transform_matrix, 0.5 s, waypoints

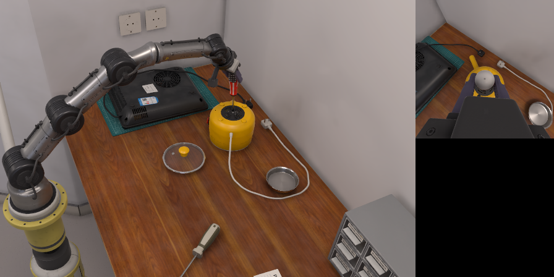R 700 137 1028, 49 34 -80, 53 -85 -3, 33. Camera 56 -957 1934, 33 65 -69, 90 -42 3
matrix: 0.688 0.533 0.493 0.700 0.410 -0.846 0.342 0.137 0.599 -0.034 -0.800 1.028; gripper: 0.033

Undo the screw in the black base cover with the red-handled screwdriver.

matrix: 0.484 0.809 0.332 0.700 0.654 -0.587 0.476 0.137 0.581 -0.013 -0.814 1.028; gripper: 0.000
